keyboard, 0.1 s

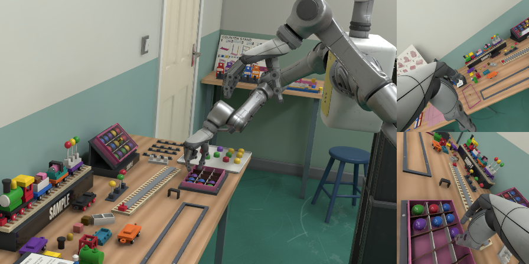R 50 749 2061, 0 100 0, -86 0 -52, 16, tips 15 28 134, 17 73 135, 7 48 70, -11 45 63. L 159 297 1354, 0 100 0, 99 0 -14, 104, tips 9 10 133, 25 -112 135, 6 -113 135, -11 -113 131. Base. Camera 802, 2 28 96, 100 -8 0

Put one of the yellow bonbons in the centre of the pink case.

R> d11 r3 w13 z3 middle 0 0 3
